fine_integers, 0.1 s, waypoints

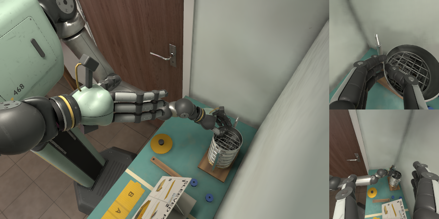R 471 0 648, 35 82 -45, 93 -33 12, 126, tips 0 -75 145, 23 74 147, 0 74 147, -23 74 147. L 704 246 216, 73 26 -63, 25 -96 -11, 0, tips 0 9 144, 23 -2 145, 0 -8 146, -23 -4 146. Base. Camera 657 -249 988, -25 53 -81, 94 35 -6
47150,-31,64761,-18333,-14001,-12420,12610,0,-7533,14508,2303,7364,14674,0,7364,14674,-2303,7364,14674,70408,24568,21641,-26508,-2691,-12258,0,0,899,14428,2303,-234,14537,0,-751,14650,-2303,-382,14618,0,0,0

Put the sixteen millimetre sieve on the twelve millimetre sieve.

47166,18,64751,-18334,-14013,-12427,12610,0,-7528,14510,2303,7360,14675,0,7360,14675,-2303,7360,14675,70421,24498,21649,-26528,-2709,-12268,211,0,1087,14461,2303,-456,14536,0,-824,14627,-2303,-572,14630,-25,-20,3
